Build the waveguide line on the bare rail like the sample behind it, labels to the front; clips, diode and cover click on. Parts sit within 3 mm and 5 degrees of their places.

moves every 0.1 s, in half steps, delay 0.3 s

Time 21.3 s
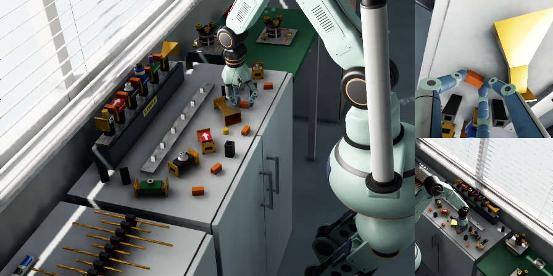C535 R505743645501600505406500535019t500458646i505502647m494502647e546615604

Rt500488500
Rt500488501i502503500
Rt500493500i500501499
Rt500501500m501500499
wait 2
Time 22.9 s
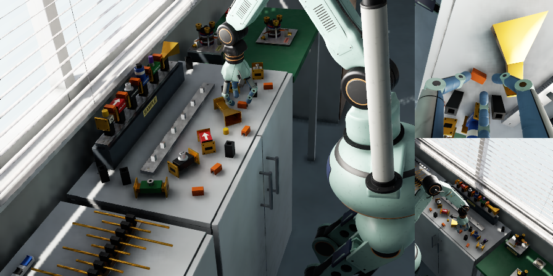C535 R505738645501600505406499535045t500467647i525515647m475515647e549612601

R526482533497486500500
R531490542496486501500
R534496545496484501500
R533500541497484500500
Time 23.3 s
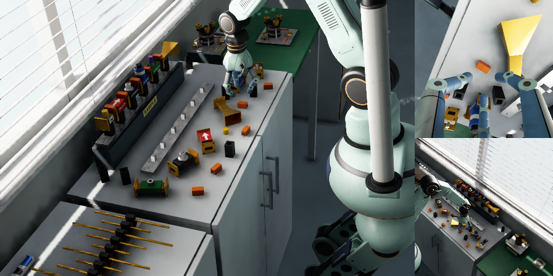C535 R509731649501600503404500527047t500468647i527516647m473516647e553610602

R527502535499488501500
R519504526499494501500
R514506517500496500500
R508504509
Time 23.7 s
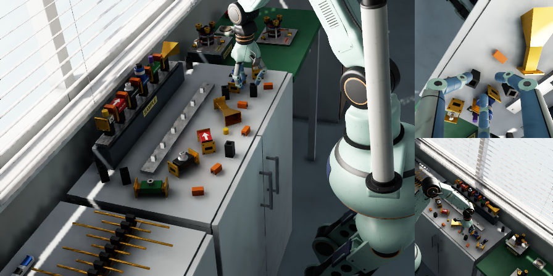C535 R516731658500600500401500516047t500468647i527516647m473516647e555611606

R501502501
hold
hold
R501514499t500505500i495497500m504497500
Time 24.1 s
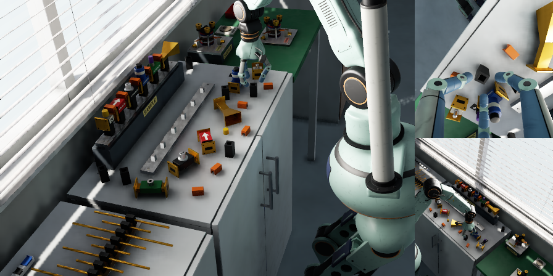C535 R518731661500600500401500513047t500468647i527516647m473516647e555612608

R504528496
R504532496t500505500m504498500
R501532499t500505500i495497500m505498500
R501526499t500505500i495497500m505498500
